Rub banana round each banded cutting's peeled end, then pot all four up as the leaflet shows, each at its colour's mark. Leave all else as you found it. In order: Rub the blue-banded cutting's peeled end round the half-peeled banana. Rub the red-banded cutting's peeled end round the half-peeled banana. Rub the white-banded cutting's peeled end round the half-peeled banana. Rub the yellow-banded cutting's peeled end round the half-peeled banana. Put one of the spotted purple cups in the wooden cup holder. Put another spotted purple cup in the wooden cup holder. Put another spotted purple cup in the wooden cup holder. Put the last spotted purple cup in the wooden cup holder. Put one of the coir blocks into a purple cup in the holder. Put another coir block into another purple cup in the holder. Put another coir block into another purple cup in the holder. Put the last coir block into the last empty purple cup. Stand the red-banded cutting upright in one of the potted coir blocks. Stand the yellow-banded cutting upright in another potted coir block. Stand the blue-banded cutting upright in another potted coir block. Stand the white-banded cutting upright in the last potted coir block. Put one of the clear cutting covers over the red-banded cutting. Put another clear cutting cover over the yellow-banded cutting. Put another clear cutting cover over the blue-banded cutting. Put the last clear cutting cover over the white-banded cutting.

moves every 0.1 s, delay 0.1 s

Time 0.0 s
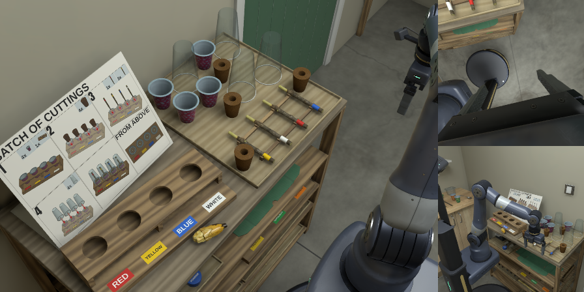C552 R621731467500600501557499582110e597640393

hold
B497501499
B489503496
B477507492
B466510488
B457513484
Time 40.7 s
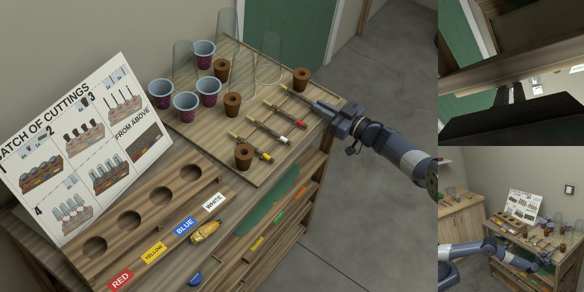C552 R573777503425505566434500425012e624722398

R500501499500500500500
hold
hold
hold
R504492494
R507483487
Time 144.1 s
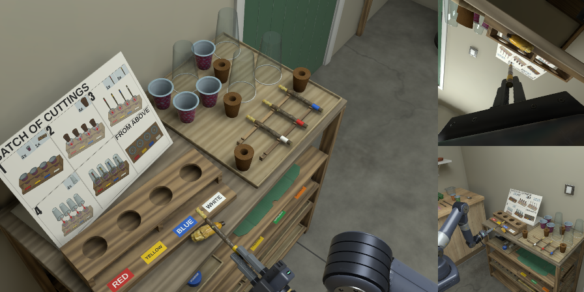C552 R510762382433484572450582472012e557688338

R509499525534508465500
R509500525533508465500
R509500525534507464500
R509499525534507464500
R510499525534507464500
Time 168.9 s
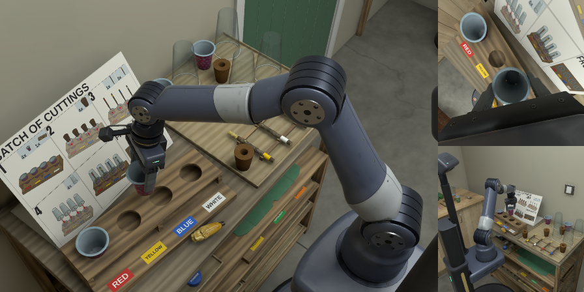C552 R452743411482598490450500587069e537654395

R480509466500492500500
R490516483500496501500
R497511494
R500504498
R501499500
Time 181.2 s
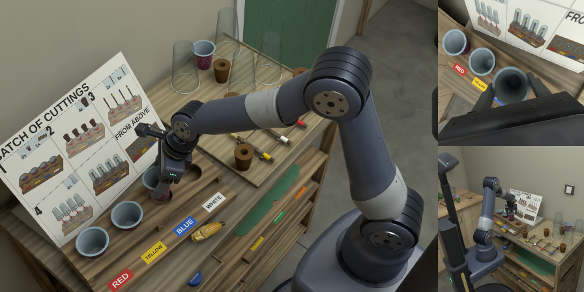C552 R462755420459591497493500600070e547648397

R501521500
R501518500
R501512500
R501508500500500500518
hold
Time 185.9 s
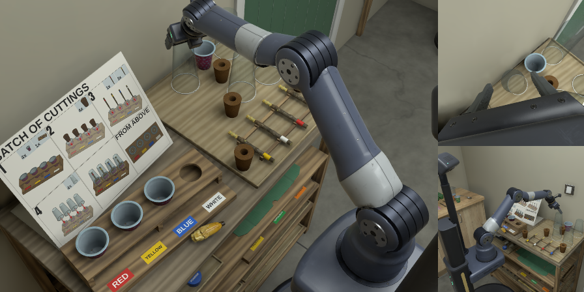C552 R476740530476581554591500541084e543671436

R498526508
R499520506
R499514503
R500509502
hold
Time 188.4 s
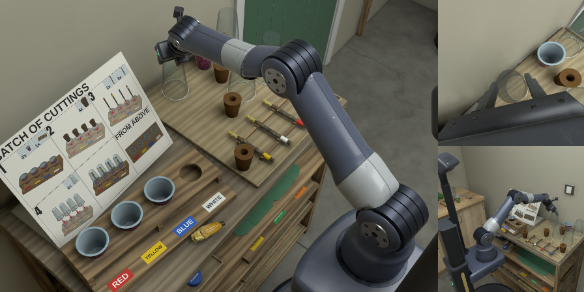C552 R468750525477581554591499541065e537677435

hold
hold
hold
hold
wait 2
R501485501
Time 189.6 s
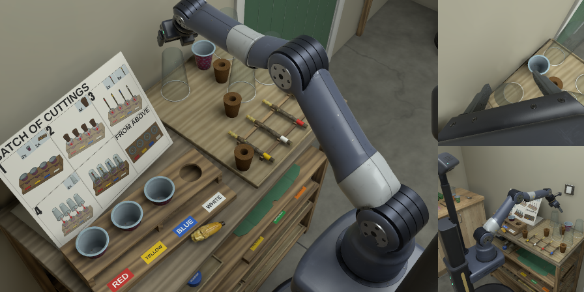C552 R476735535480581555594499534092e541676438

R536510538500508500500
R530521532501506500500
R522532522501504500500
R513537511500503500500
R506534503
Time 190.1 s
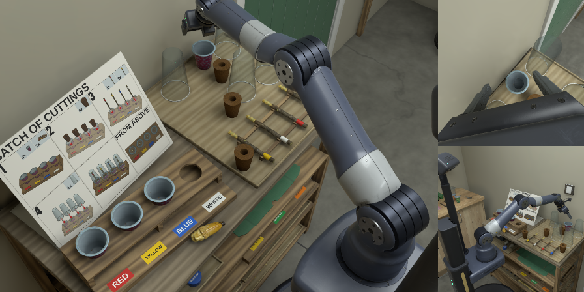C552 R490748550486581557597499525092e544685448

R502526500
R501515499
hold
hold
hold
hold
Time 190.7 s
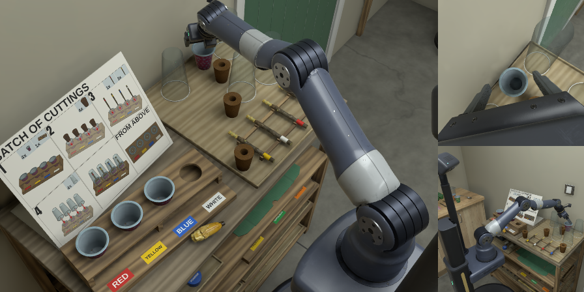C552 R490756550486581557597499524092e544687449

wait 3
R500511503
R500523506
R500526507
R500520505
R500514503
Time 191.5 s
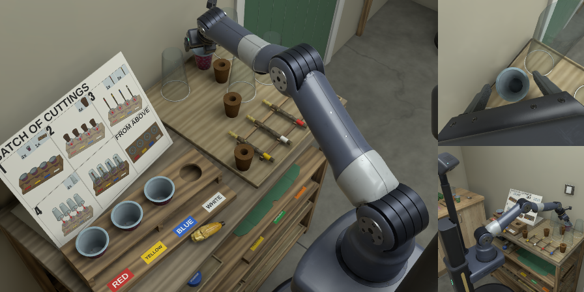C552 R490764553487581557597499524092e542694452

R500509502
hold
hold
R500499499501500501476
hold
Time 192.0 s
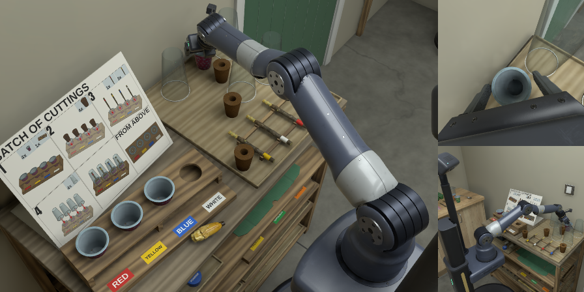C552 R490768554486581557597499524092e542696452

R501500499500500500500
R501499500
hold
hold
hold
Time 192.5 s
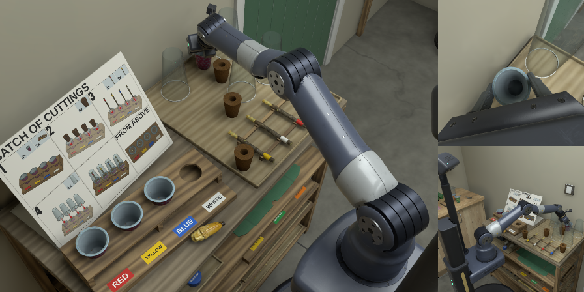C552 R489768554486581557597500524070e542696452

hold
R500485499
R500469498
R500456494
R501452487
R503458472
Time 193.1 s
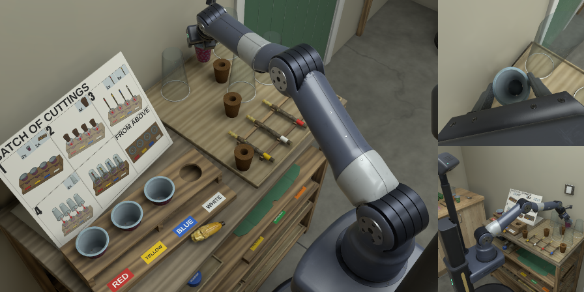C552 R489754552486581557597500524070e544687448

R506467459
R509479449
R511492445
R510498442
R509499440
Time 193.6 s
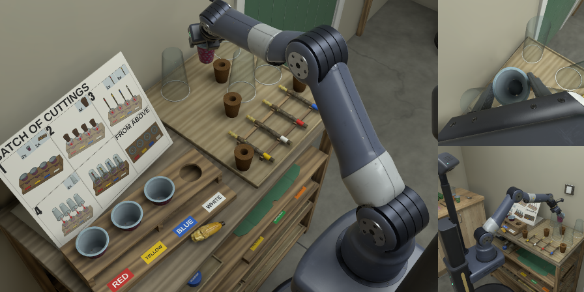C552 R493742527486581558597500524070e550661430

R509500440
R510500440
R510500440
R509500440
R506499440
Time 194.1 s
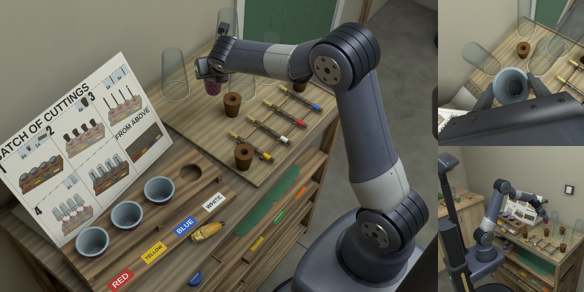C552 R498742495486581558597500524070e557647410

R504499441
R498500442
R491501443
R482500445
R476500447
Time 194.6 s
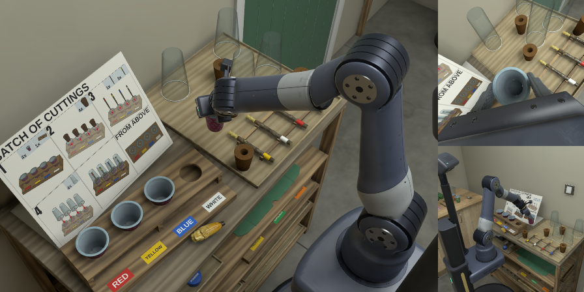C552 R496742463486581557597500524070e561642395

R470500449
R469502454
R477510469500500500500
R488517483
R496512494
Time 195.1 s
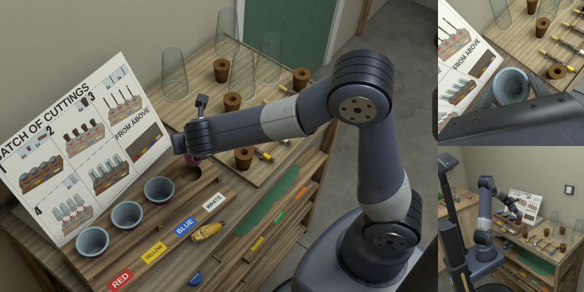C552 R482745440486580558597500524070e553644390

hold
R500500500
hold
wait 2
R501499501
R502499502
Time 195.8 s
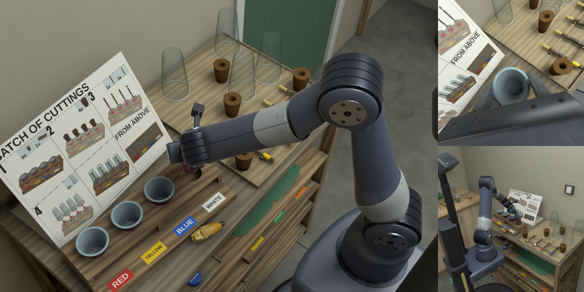C552 R482747439486581557597500524070e552645390

hold
R501500500
hold
hold
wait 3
R501510500
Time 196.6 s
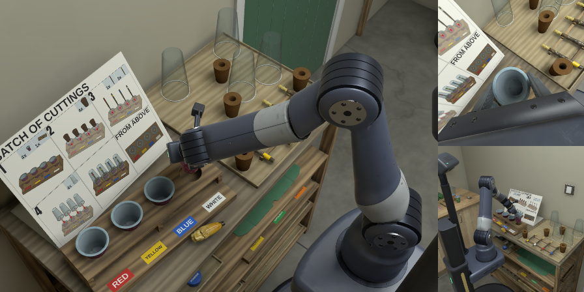C552 R482748440486581557597500524070e552645390

R500520500
R500525501
R501525500
R502522500
R501518500
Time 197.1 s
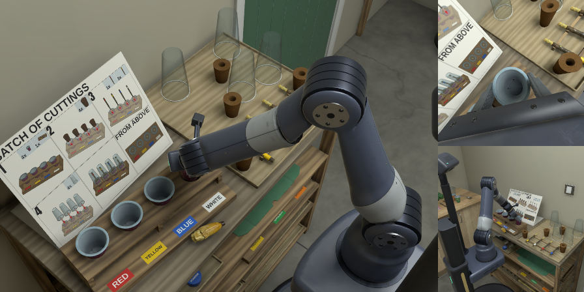C552 R481759440486581557597500524070e544649392

R501513500
R501508500500500500518
hold
hold
hold
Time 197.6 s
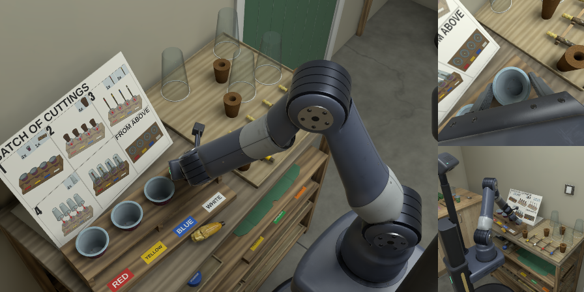C552 R481764440486581558597500524085e541651393

hold
hold
R502486502
R506471505499503500485
R519466512495512501500
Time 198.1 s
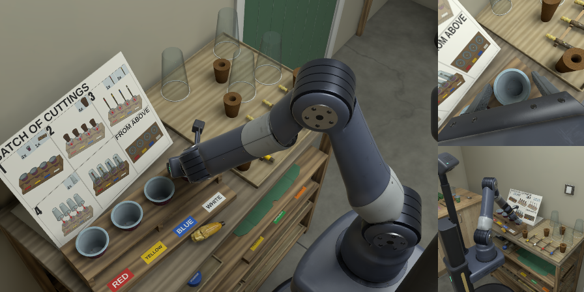C552 R482758441487581557597500523085e545648392

R532470519491521501500
R546482523487529502500
R554494522484534503500
R556500517482538504500
R552501511481538504500
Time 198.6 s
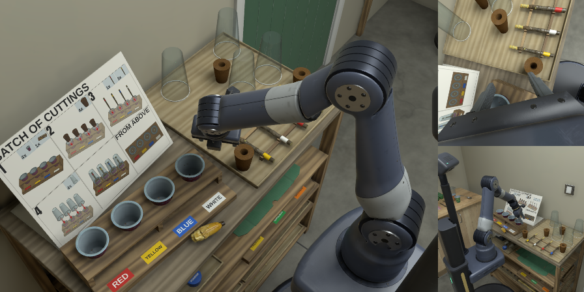C552 R506750451509593535595504468073e559643398

R536506505485528503500
R521511502491517502500
R509509500496508501500
R503503500
hold
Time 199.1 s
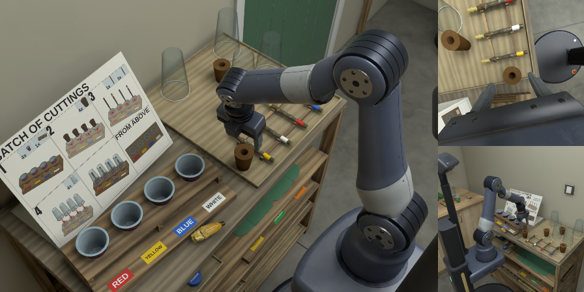C552 R517754452513598517581500441073e561643402

hold
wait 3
R501509501
R502519501
R502523502
R502521502
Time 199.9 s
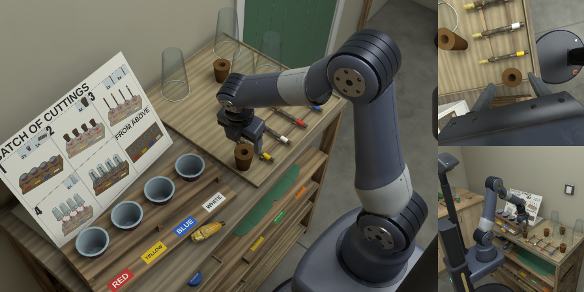C552 R517760453513598517581500441073e558645405

R502517501
R502512500
R501508500
R501506501
hold
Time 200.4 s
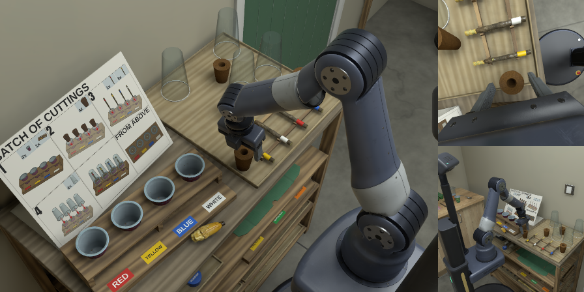C552 R518767454513598517581500442073e555647408

hold
R501500499500500500473
hold
hold
hold
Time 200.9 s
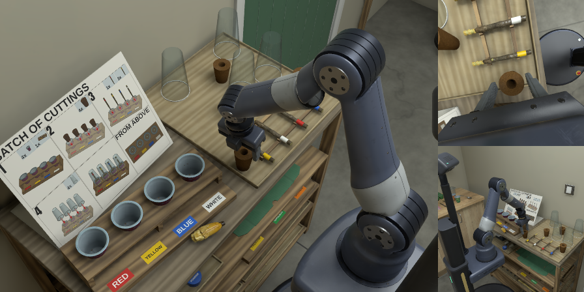C552 R518767453513598517581500441054e555648408

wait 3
R500499500500500500493
R500499500500500500504
hold
R501500500
hold
hold
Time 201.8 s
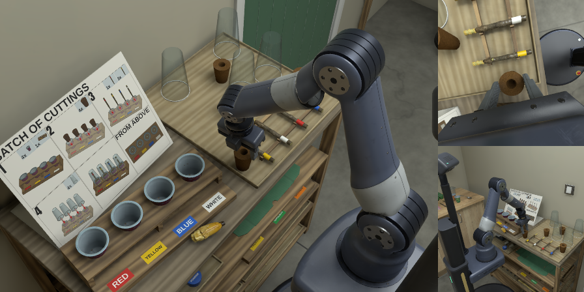C552 R518767454513598517581500441052e555648408

R501486500
R500471500
R497458499500499501500
R492453497500498500500
R484454490500496500500
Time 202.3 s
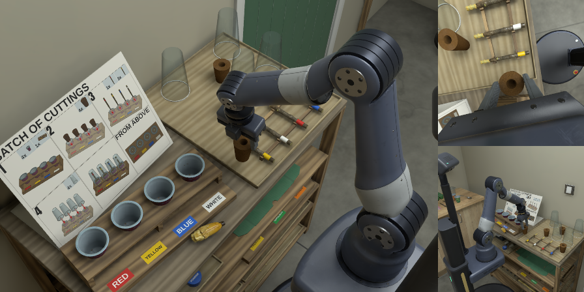C552 R516751453512598517582500443052e562643401

R475460483500493500500
R467472474500490500500
R461483467500488500500
R458492465500488500500
R455497465499487500500
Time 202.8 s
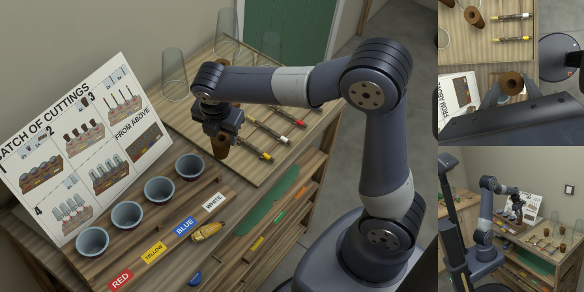C552 R497738438509598520591500459052e560642394

R454500465499487500500
R455501466500487501500
R455500465500487501500
R454500465499487501500
R454500465499487500500
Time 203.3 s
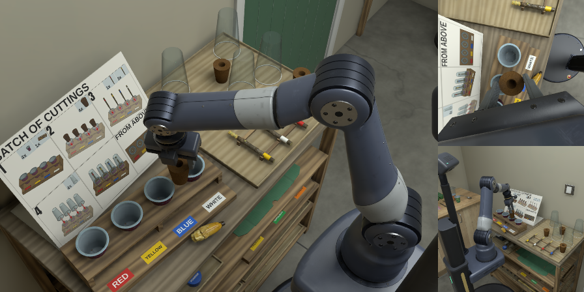C552 R472738419504598521598500482052e546648390

R455500466500487500500
R455500466500487501500
R455500466500487501500
R455499465499487501500
R455499465499487500500
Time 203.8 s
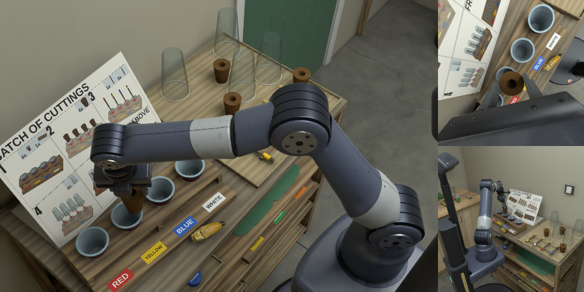C552 R447738400499598521600499507052e529659383

R455500466500487500500
R458503469500488501500
R471509478500492501500
R486515489500496501500
R496511497
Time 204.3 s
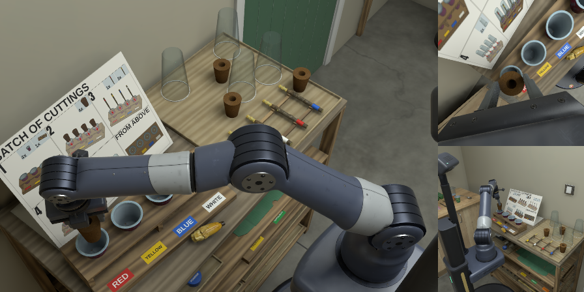C552 R428742386496598521597499524052e515674378

hold
R502499500
hold
hold
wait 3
R501509500
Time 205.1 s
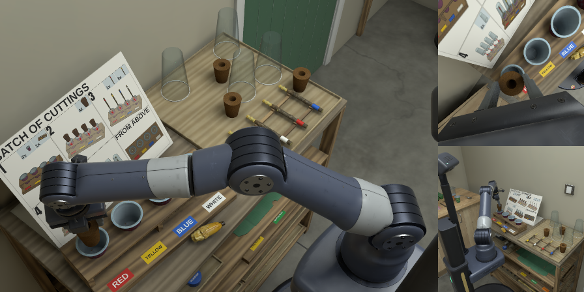C552 R428743386495598521597500524052e515674377

R501518500500499500500
R501523500
R501522500
R502520500
R502516500
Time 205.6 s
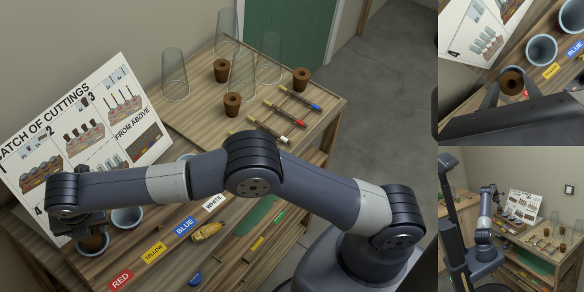C552 R428754386495598521597499525052e513677377

R501511500
R501507500500500500512
hold
R501500500
hold
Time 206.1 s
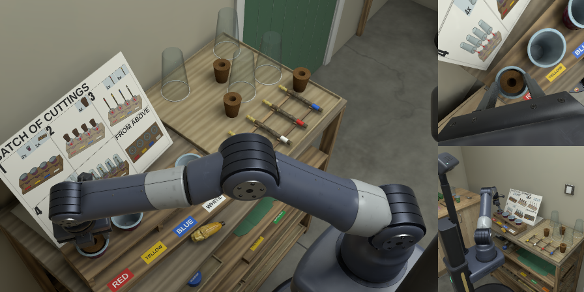C552 R428758386495598521597499525064e512678377

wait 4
R502499500
hold
hold
hold
R505487506500502501509
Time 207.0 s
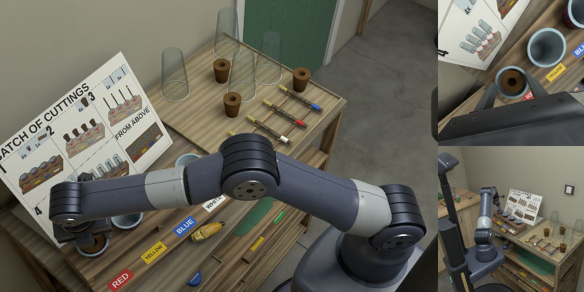C552 R428759386495598521597499525064e512678377

R511477514500503501500
R522481529500506500500
R532492543500509500500
R537497550500511500500
R537497549500511500500
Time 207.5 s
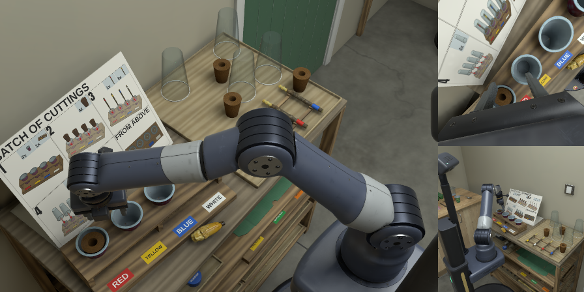C552 R441752403497598521599500512071e522666385

R537498550500511500500
R538498550500511500500
R537498550500511499500
R537498549500511499500
R536498549500511500500
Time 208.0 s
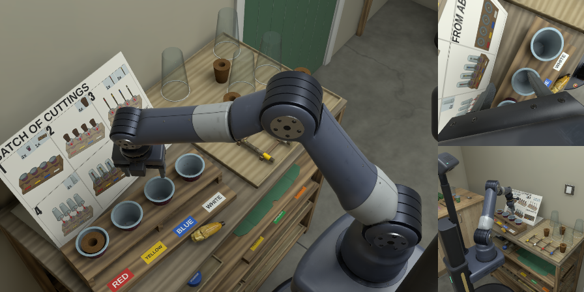C552 R460751430502598521600500491073e533658397

R537498549500511500500
R537498550500511500500
R537498549501511500500
R537498550501511500500
R537498549500511500500
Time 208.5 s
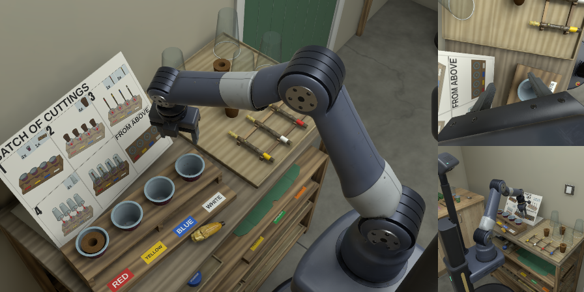C552 R480751457506598520596500471073e542655408

R537498550500511499500
R536498549501511499500
R536499549501511500500
R536499549500511500500
R536498548500510500500
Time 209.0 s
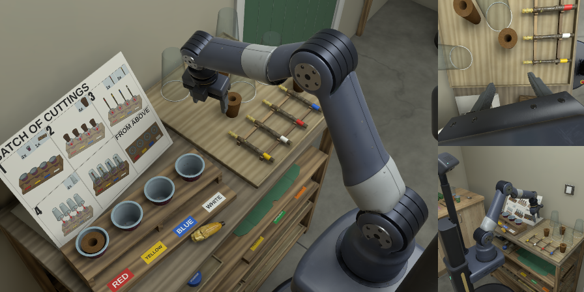C552 R499750485510598518587500451073e548657421

R534499546501510500500
R525506533501507500500
R516512520500504500500
R507509508500502500500
hold
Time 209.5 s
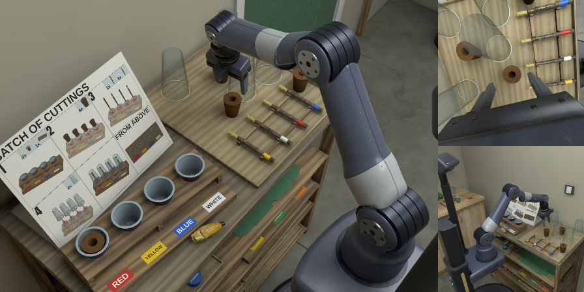C552 R511754500512598516581500442073e551661430

hold
hold
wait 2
R500500498
hold
hold
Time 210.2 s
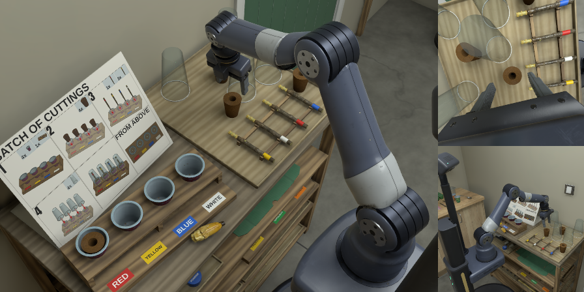C552 R511754500512598517581500442073e551661430

hold
hold
hold
R501499500
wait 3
R502509500
R503518501501500500500
R503522502
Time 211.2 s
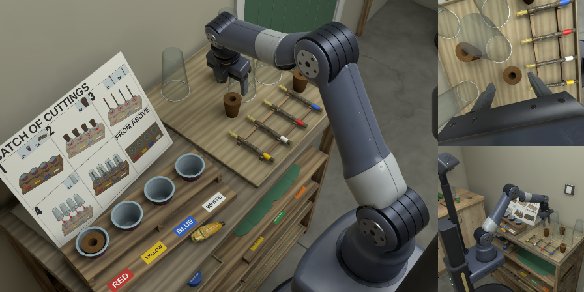C552 R511757500512598517581500442073e550662431

R502521502
R502517501
R502511500
R502507500
R501506500
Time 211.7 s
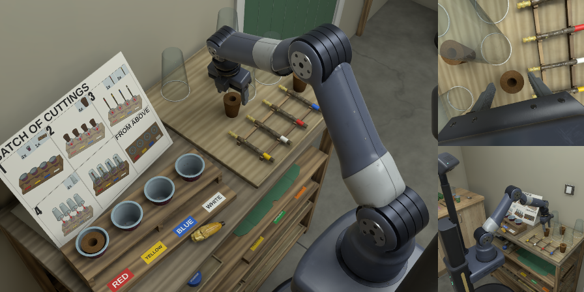C552 R512766501512598517581500442073e549665434

hold
hold
R501499499500500500473
hold
hold
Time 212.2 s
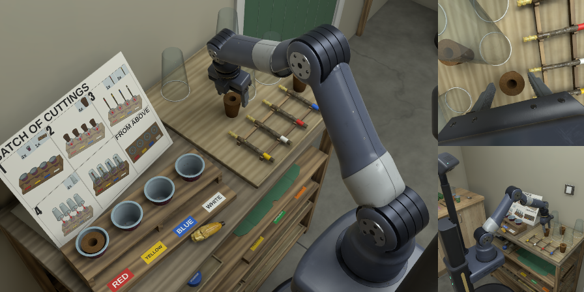C552 R512767501512598517581500442067e548666434

hold
hold
hold
R501499500500500500493
R501499500500500500504
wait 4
R499485497500499500500
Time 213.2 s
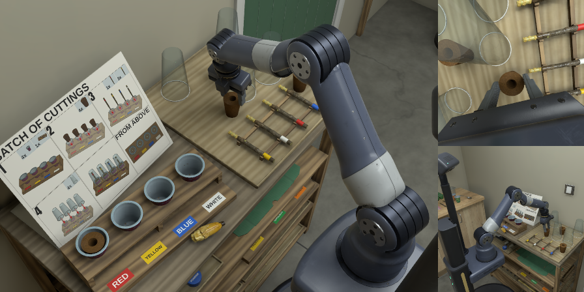C552 R512767501512598517581500442052e548666434

R495471491500498500500
R486464478500494500500
R477465465500490500500
R472467458500489500500
R470469457500488500500
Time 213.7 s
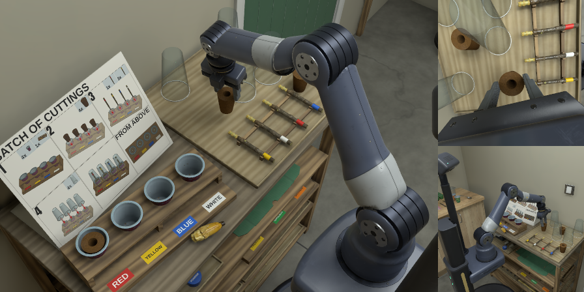C552 R504752490510598519587500451052e549656422

R470473457499488500500
R468476455499488500500
R468481452500487500500
R469486450500487500500
R470492449499488500500
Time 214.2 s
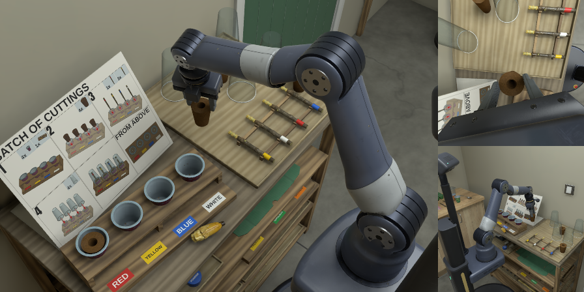C552 R486739466506598521596500473052e548651407

R469495448499488500500
R469498449500488500500
R468499450500487501500
R468500450499487501500
R468500450499488500500
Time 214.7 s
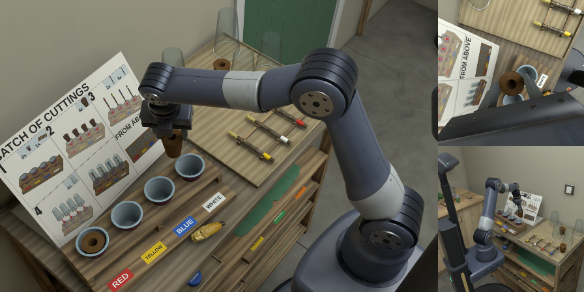C552 R469738438501598522600500496052e542651397

R467499449500488500500
R467499449500488500500
R468499450499488501500
R471502454499489501500
R480509468500492501500
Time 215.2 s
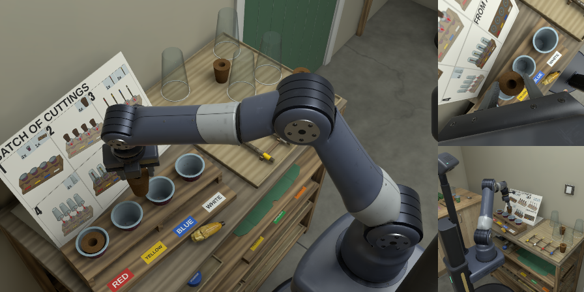C552 R450738410496598521598500518052e532657387

R490516483500495500500
R497512494
hold
hold
hold
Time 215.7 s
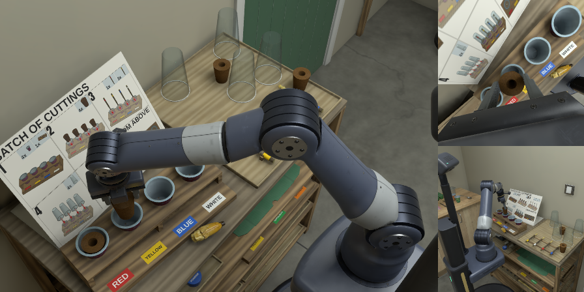C552 R446743403495598521597500525052e529659385

R501499500
R501499501
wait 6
R502509500
R502519500
R501523500500500501500
